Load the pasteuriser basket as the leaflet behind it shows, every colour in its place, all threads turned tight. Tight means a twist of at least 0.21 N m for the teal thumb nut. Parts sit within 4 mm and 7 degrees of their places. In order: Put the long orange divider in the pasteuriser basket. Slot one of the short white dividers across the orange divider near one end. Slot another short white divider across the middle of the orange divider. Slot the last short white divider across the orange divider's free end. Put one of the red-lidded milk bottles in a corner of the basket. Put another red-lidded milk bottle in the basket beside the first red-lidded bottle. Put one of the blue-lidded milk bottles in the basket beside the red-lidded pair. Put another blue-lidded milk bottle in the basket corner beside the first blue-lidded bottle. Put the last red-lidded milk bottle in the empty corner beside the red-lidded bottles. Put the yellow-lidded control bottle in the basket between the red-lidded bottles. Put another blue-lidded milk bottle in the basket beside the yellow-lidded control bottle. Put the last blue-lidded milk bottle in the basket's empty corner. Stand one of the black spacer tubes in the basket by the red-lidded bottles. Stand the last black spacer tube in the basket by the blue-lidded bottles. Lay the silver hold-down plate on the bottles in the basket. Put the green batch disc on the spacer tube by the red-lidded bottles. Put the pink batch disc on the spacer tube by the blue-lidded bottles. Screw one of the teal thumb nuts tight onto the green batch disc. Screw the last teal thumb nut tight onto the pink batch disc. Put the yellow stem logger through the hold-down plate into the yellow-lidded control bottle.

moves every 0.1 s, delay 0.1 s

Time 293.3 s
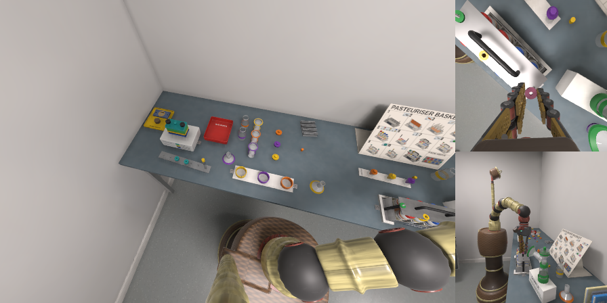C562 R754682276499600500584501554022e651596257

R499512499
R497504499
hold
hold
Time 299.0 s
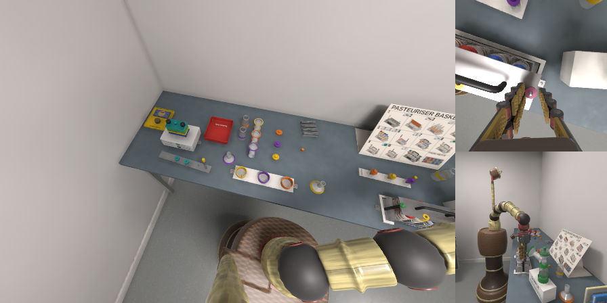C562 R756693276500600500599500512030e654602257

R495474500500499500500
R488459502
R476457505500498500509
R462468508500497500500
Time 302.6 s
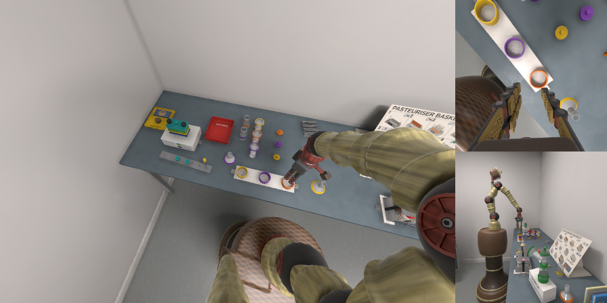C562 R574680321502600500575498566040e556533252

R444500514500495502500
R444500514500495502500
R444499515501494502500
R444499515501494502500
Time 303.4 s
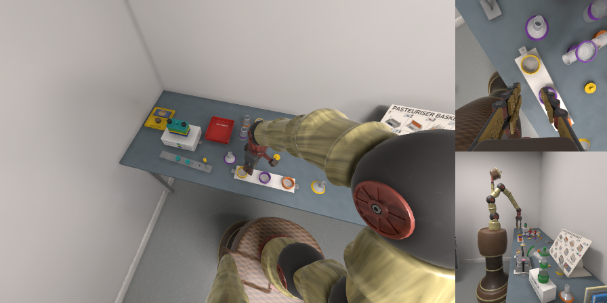C562 R528681332502600500564499577040e546535262

R443499514500495502500
R443499515500495502500
R443500515501495502500
R443500514501494501500
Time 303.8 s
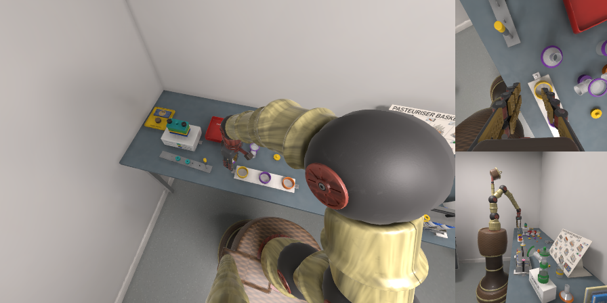C562 R505682338502600500559499581040e537538270

R443499514500494501500
R443499515500495501500
R443499515500495502500
R444500514500495502500
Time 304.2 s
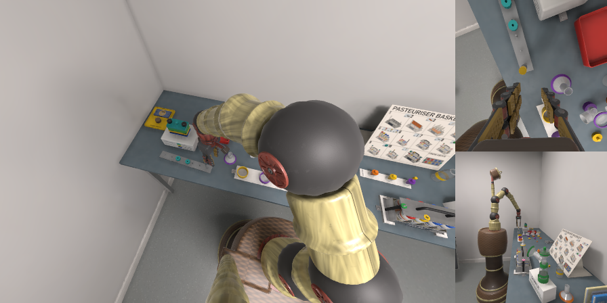C562 R482683344502600500552499585040e526543277

R443501514501495501500
R444505514501495501500
R445511514500495501500
R452522512500495501500
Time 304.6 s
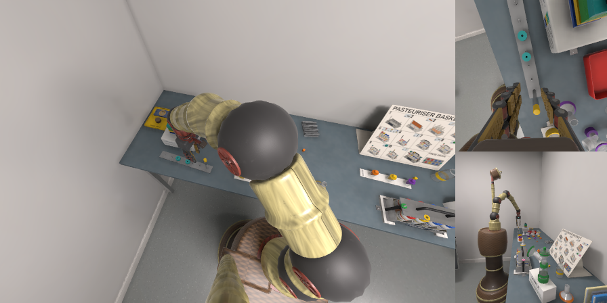C562 R459684349502600500546499589040e514550284

R460533510501496501500
R476540506
R490541503501499502500
R499529500
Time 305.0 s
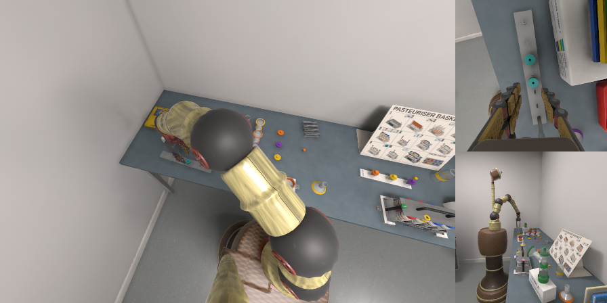C562 R445699352502600500542499591040e502561291

R502512500
R501500500
R501498499500500500500
hold
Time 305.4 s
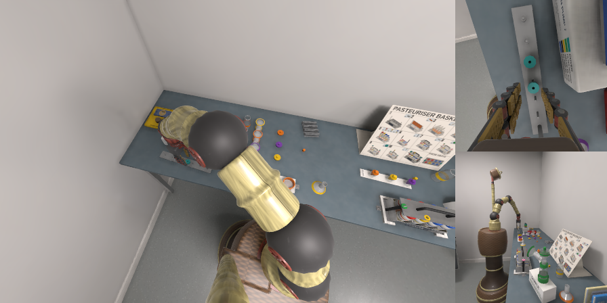C562 R445704353500600500542500591040e499566294

hold
R501499499
hold
hold
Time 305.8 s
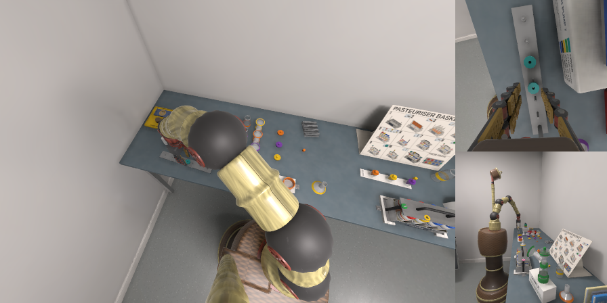C562 R445704353501600500542500591040e499566294

R503498498
R504498498
hold
hold
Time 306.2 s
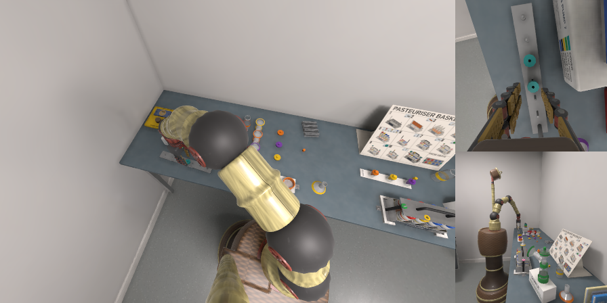C562 R446704353501600500542500591040e500566294

hold
R500506499
R501513499
R501512499
hold
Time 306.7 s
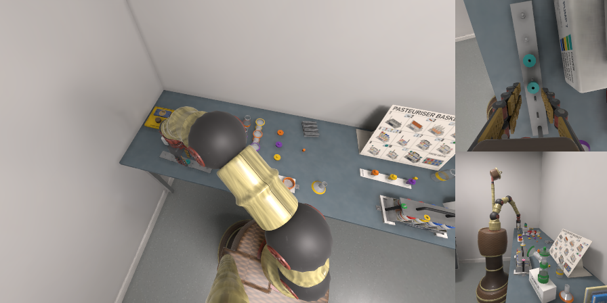C562 R446707353501600500542500591040e499567295

hold
hold
hold
hold
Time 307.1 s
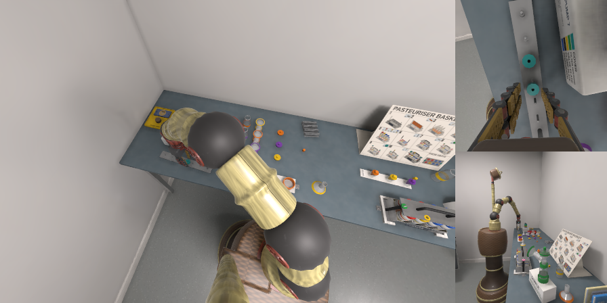C562 R446709353501600500542500591040e499568295

hold
R500498499
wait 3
R501504501
R502509502500501501482
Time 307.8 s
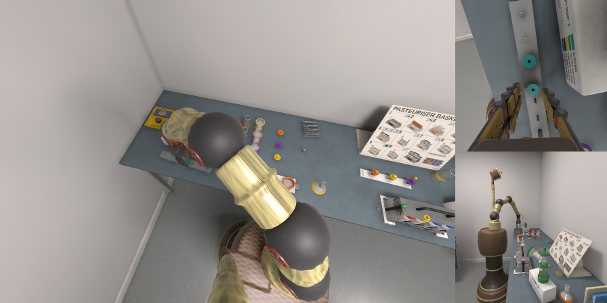C562 R446709353501600500542500591040e499568295

R502513502
R501511500
R501506498
R501501498
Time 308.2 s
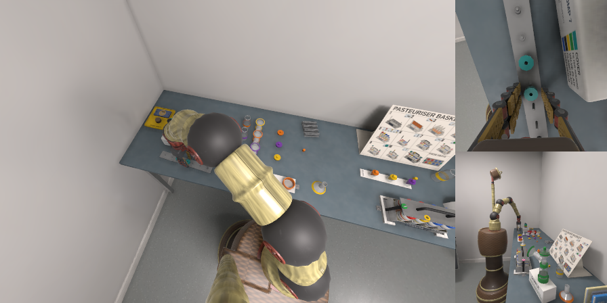C562 R446714354500600500542500591036e497571297

hold
hold
hold
hold
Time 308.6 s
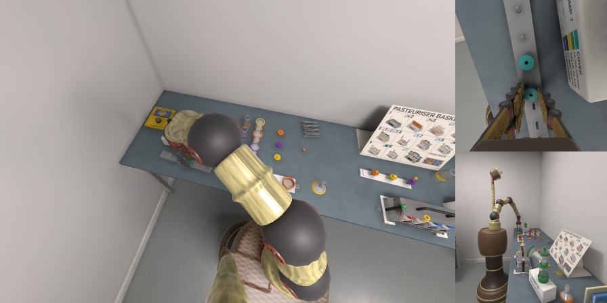C562 R446714354500600500542500591026e497571297

R500485499500500500495
R500471499
R500453499
R503445497
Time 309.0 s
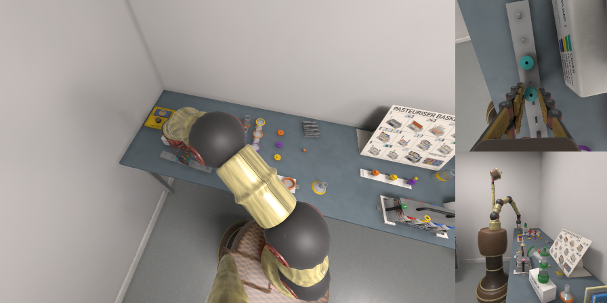C562 R446707354500600500542500591026e499568295

R508441497
R518446495500502500500
R533457491500505500500
R546470487500507499500
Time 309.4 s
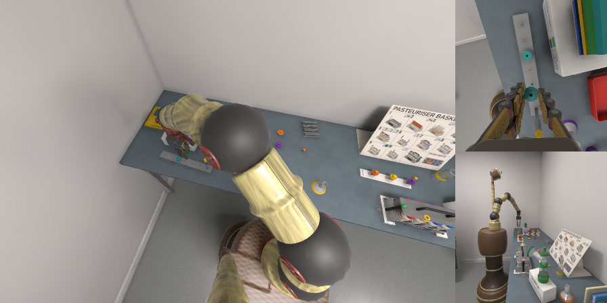C562 R451685353499600501544500590026e507556289

R555484485499508499500
R558492485499508499500
R559497484499508499500
R558498484500508499500
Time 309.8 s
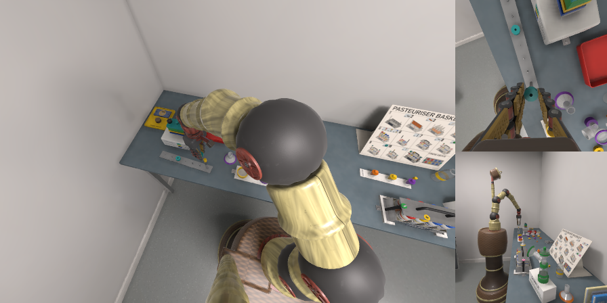C562 R472679347499600500554500584026e520546281

R558498484500508499500
R558498484500509499500
R559497484500509499500
R559498484500508499500
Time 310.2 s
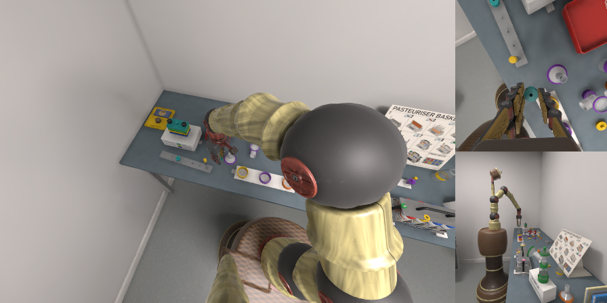C562 R495679342499600500563500577026e532540273

R559498484500508499500
R558498485500508499500
R558498485500508499500
R559498484500508498500
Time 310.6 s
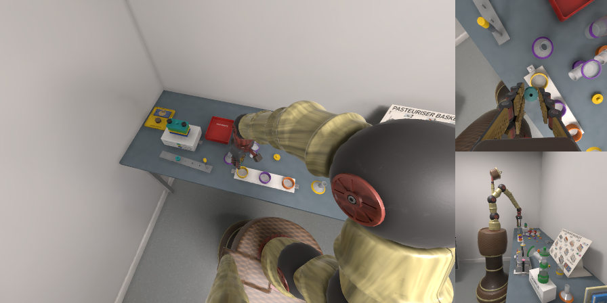C562 R519679336499600500572501570026e542536265

R559498484500509498500
R559498484500509499500
R559498484500508499500
R559498485500508498500
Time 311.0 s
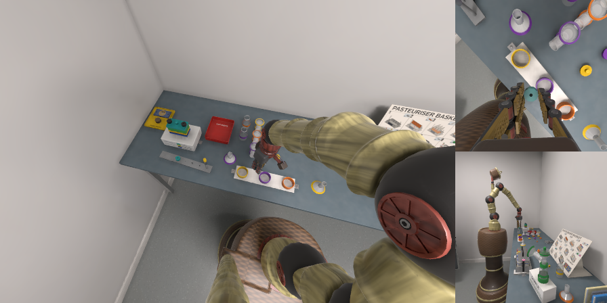C562 R542678330498600501580501561026e550534258

R558498485499508498500
R558498485499509499500
R559498485500509499500
R560498485500508498500
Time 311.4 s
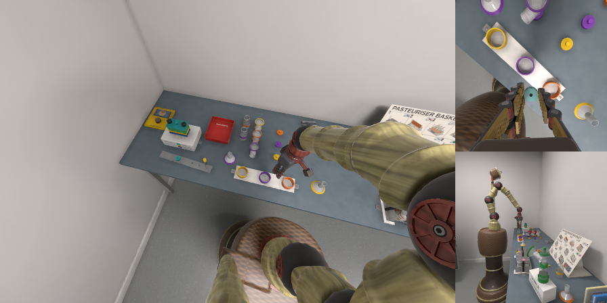C562 R568678323498600501587501549026e555533252

R559498484500508498500
R559498484499508498500
R559498485499509498500
R559498485499509498500
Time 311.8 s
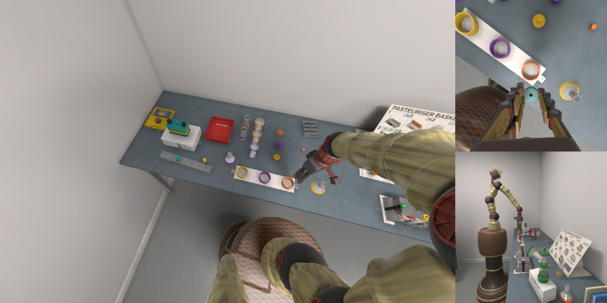C562 R589678318499600500591501541026e559533252

R559498485500508499500
R559498484500508499500
R560498485500508498500
R560498485499509498500
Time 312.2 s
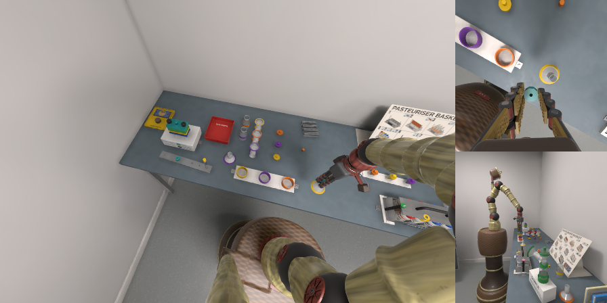C562 R615677312499600501596501528026e568534255

R559498485499509499500
R559498485499508499500
R559498485500508498500
R559498485500508498500
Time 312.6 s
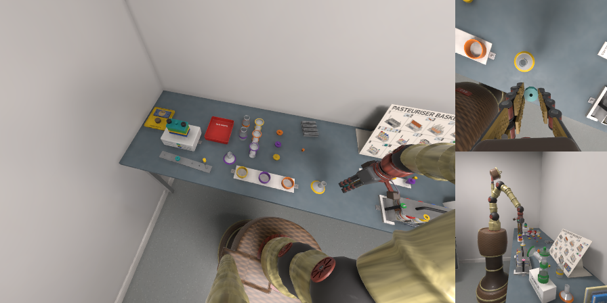C562 R636677306498600500598501518026e576536257

R558498485500508499500
R558498485499509499500
R559498485499509499500
R559498485499508498500
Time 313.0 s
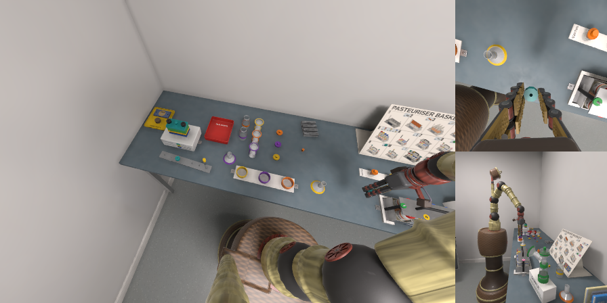C562 R659677300499600501600501506026e588540259

R558498485500508498500
R558497485500508499500
R558497485500508499500
R556500485500508499500
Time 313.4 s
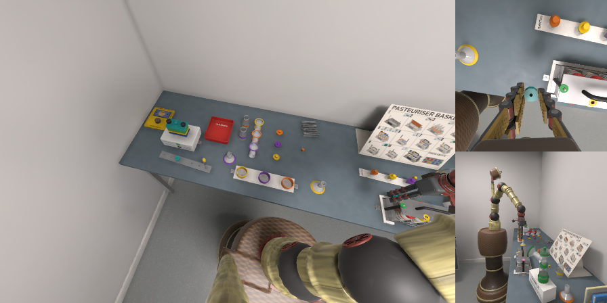C562 R683676294498600501600502494026e603546260

R547510488500507498500
R535519491500505498500
R518523495499503499500
R505519498
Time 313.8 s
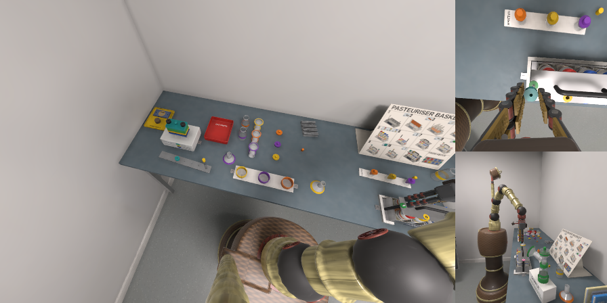C562 R700682290499600501599501486026e616554260

R499511500
R498503500
hold
hold
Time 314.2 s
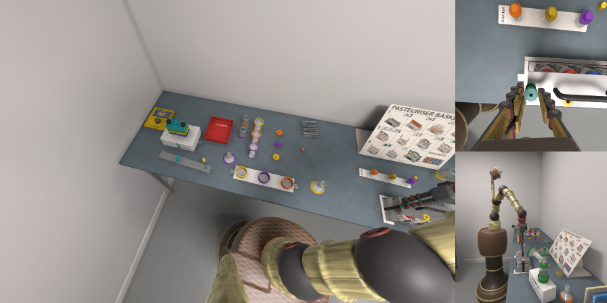C562 R701686290500600500599500485026e619558261

hold
hold
R498498500
R497498500
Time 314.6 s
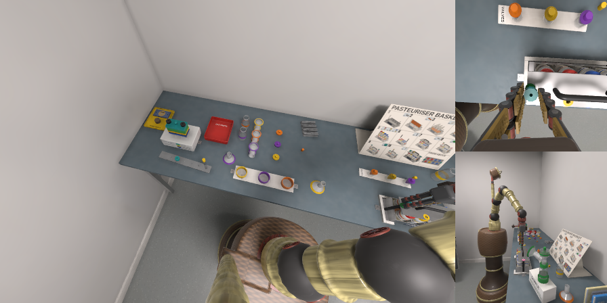C562 R701687290499600500599501485026e619558261

hold
hold
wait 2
R499499499500500499500
R499501499
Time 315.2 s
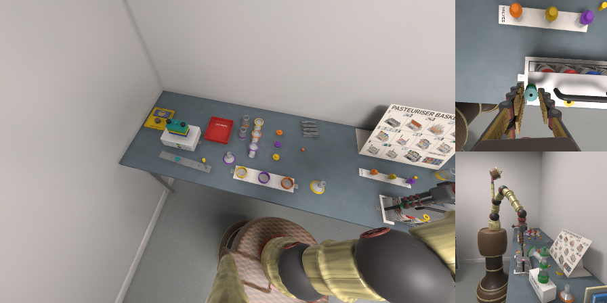C562 R701687290500600500599500485026e619558261

R498503499
R499504499
R499504499
R499504499
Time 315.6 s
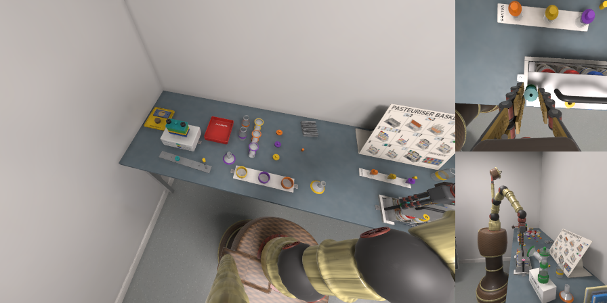C562 R701688290500600500599500485026e619558261

R499504499
R499498499
hold
hold
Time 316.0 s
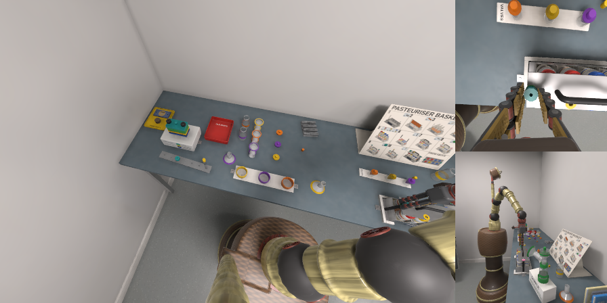C562 R701689290500600500599500485026e620559261

hold
hold
hold
R499498499500504499504
R499498499501522499500
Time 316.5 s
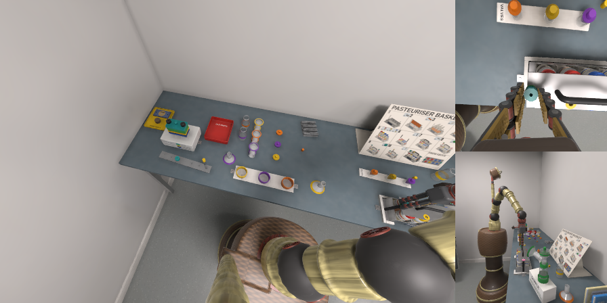C562 R701689290500600500599500485026e620559261

R499498499501542500500
R499498499500553500500
R499498499500555500500
R499498499500555500500
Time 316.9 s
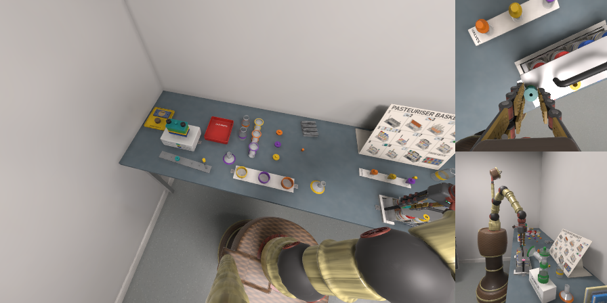C562 R701689290500600500574500433026e620559261

R499498499500553500500
R499498499500541500500
R499498499501528500500
R499498499501520500500
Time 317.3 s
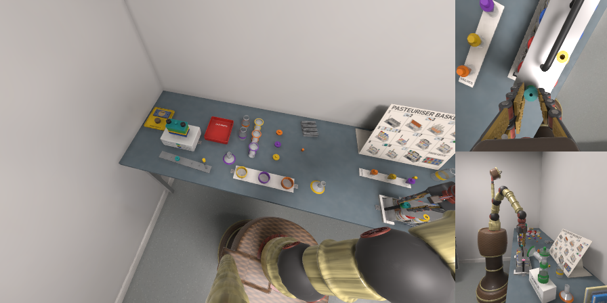C562 R701689290500600500518500402026e620559261

R499498499500519500500
R500498499500519500500
R500498499500521500500
R499498499500532499500
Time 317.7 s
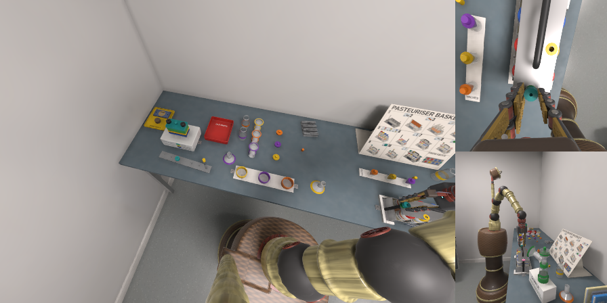C562 R701689290500600500491500400026e620559261

R499498499500546499500
R499498499501554500500
R499498499501555500500
R499498499500555500500
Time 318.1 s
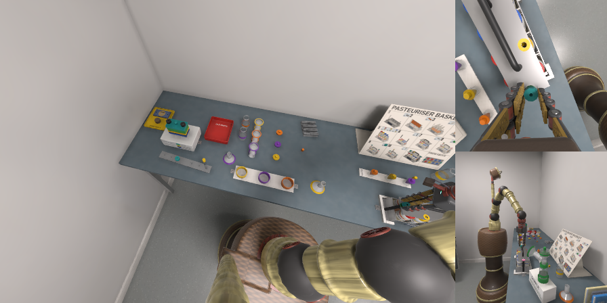C562 R701690290500600500433500426026e620559261

R499498499500556500500
R499498499500556499500
R499497499500555499500
R499497499500555500500
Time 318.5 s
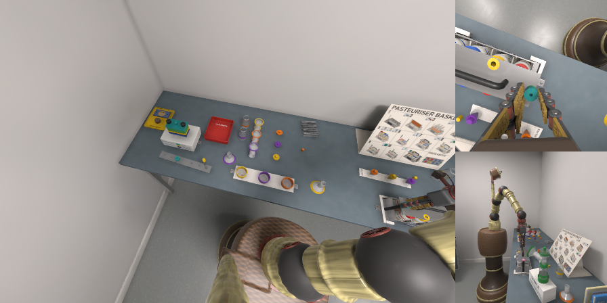C562 R701690290500600500400500495026e620559261

R499497499500556500506
R499497499500556500500
R499497499500552500510
R499497499500534500508
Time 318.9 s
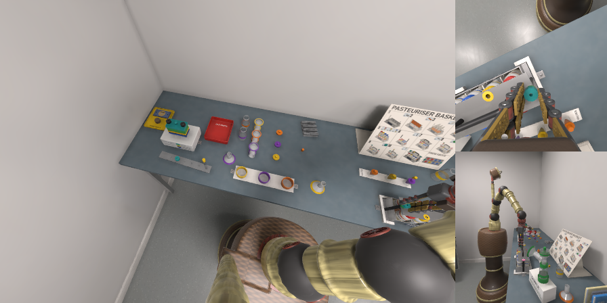C562 R701690290500600500426500567026e620559261

hold
hold
R498499500500496499500
R498499500500477499500
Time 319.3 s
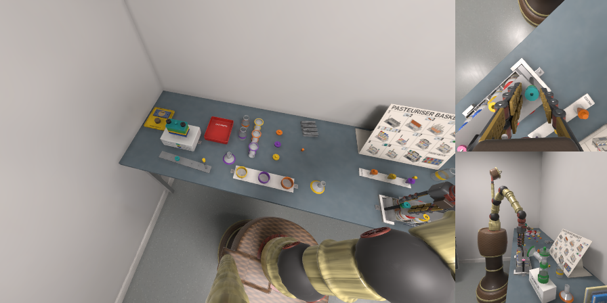C562 R701689290500600500441500580034e620558261

R498498499500457500500
R499498499500445500500
R499498499500443500500
R499498499500442500500
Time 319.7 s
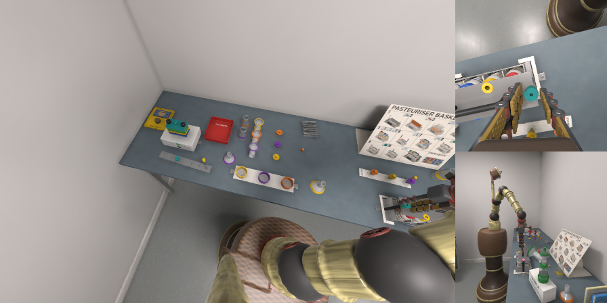C562 R701689290500600500403500523034e619558261

R499498500500442500500
R499498500500443500500
R498498499500443499500
R499498499500443499500
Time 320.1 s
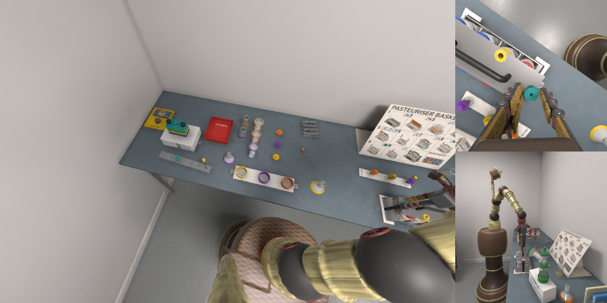C562 R701689290500600500411500454034e620559261

R498498499500442500500
R499498500499442500500
R499498499500443500500
R499498499500443500500
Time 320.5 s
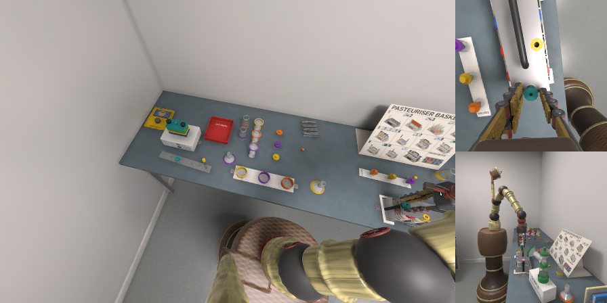C562 R701689290501600500473500404034e620558261

R499498499500443500500
R499498500500442499500
R498498500500442499500
R498498499500442499500
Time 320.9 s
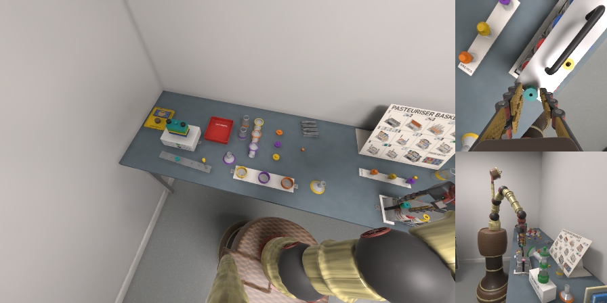C562 R701689290501600501551500414034e620558261

R499498499499443500500
R499498499499443500500
R499499500500443500500
R498499500500442500500
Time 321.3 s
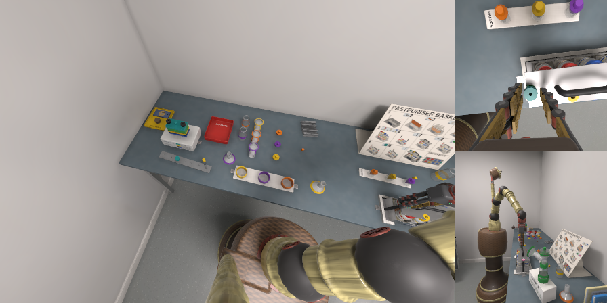C562 R701689290500600500597500478034e620559261

R499498499500442499500
R499498499500443499500
R499498499500443500500
R499498500500443500500
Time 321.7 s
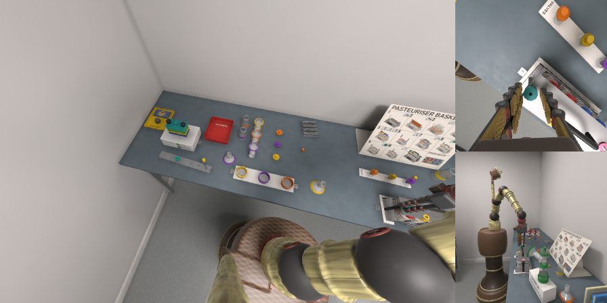C562 R701689290501600500583499555034e620558261

R499498500500442500500
R498498499500442499500
R498498499500446499500
R498498499500465500500
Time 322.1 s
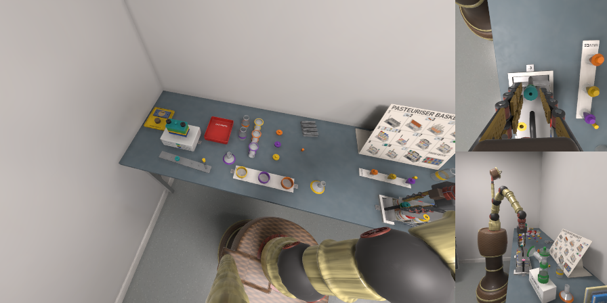C562 R701689290501600500517499599034e620559261

hold
R499498500500498500500
R499498499500500499489
hold
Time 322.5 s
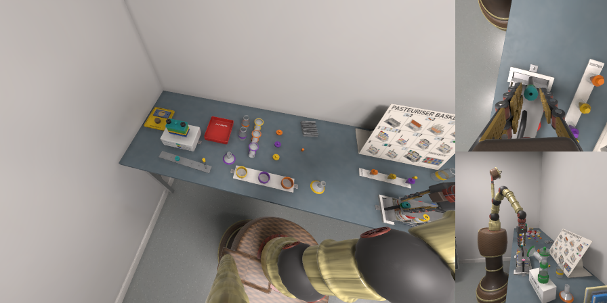C562 R701689290500600500496500600034e620559261

hold
hold
R499498500
hold
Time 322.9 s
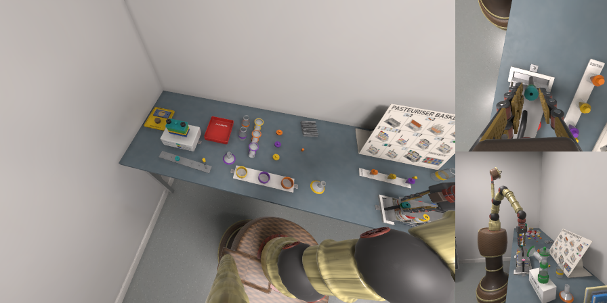C562 R701689290501600500496500600028e619558261

hold
hold
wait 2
R499498500500523500504
R499498500500546500500
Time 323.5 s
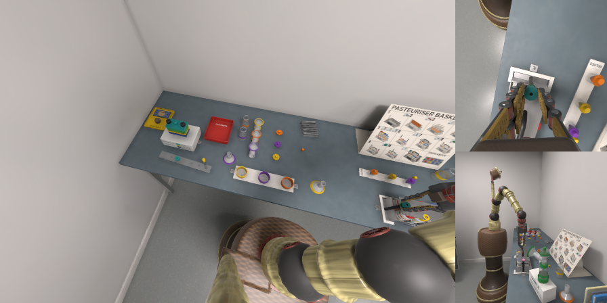C562 R701689290501600500498500600026e619558261

R499498500501557500500
R499498500501557500500
R499498500501558500500
R499498500501558500500
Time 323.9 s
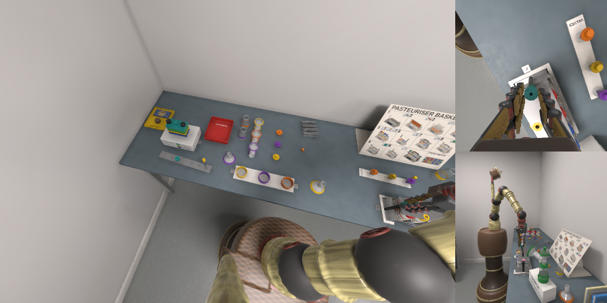C562 R701689290501600500569500573026e620559262

R499498500501558500500
R499498500501558500500
R500498500501558500500
R500498500501558500500
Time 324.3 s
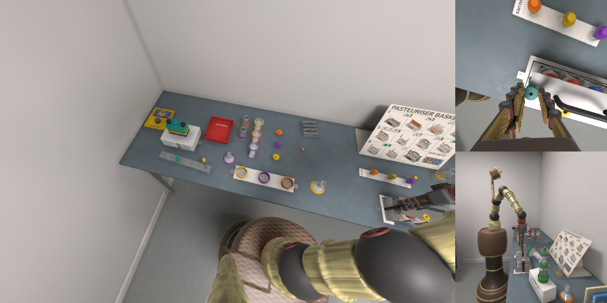C562 R701689290500600500600500500026e620559262

R500498500501558500500
R500498500501558500500
R500498500501558500500
R500498500501559499500
